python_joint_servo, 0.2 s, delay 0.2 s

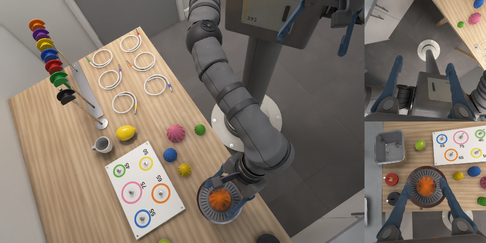R joints 103 -17 -104 38 -131 102 -129, 709 87 1074, 45 -23 -86, -47 -89 -1, 81. L joints 134 40 -81 113 -94 137 -146, 307 147 1301, 0 0 -100, 3 -100 0, 124. Camera 767 108 1782, -29 -29 -91, -44 88 -15
right.servo_j([1.791, -0.297, -1.810, 0.663, -2.279, 1.776, -2.246])
right.gripper.move(0.081)
left.servo_j([2.339, 0.700, -1.412, 1.976, -1.641, 2.394, -2.554])
left.gripper.move(0.124)

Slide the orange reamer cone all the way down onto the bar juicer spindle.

right.servo_j([1.896, -0.365, -1.812, 0.491, -2.218, 1.860, -2.421])
